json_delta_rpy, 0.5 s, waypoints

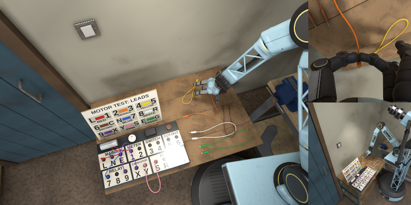R 625 120 102, 28 0 -96, 27 96 8, 0, tips 0 -15 158, 30 95 176, 0 6 161, -30 101 174. Camera 108 483 1172, 42 0 -91, -14 -99 -6

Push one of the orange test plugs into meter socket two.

{"arm": {"position": {"x": -6.9, "y": 9.5, "z": 48.6}, "rotation": {"roll": 0.0, "pitch": 1.3, "yaw": -0.8}, "thumb": {"thumb_x": 0.0, "thumb_y": 2.9, "thumb_z": -0.9}, "index": {"index_x": 0.0, "index_y": 4.6, "index_z": -2.2}, "middle": {"middle_x": 0.0, "middle_y": -7.0, "middle_z": -4.0}, "ring": {"ring_x": 0.0, "ring_y": -0.4, "ring_z": 0.2}}}
